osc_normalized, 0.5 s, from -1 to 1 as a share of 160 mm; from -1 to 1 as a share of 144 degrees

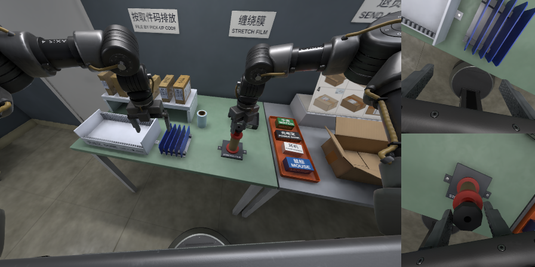R 541 -194 166, 0 0 -100, 37 -93 0, 51. L 513 168 212, 0 0 -100, 0 -100 0, 110. Base. Camera 130 -4 597, 67 -3 -74, -5 -100 0

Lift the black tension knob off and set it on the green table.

[-0.001, -0.001, 0.003, -0.001, 0.000, -0.445, 0.07, 0.000, 0.000, 0.000, 0.000, 0.000, 0.000, -1.00, 0.000, 0.000, 0.000]
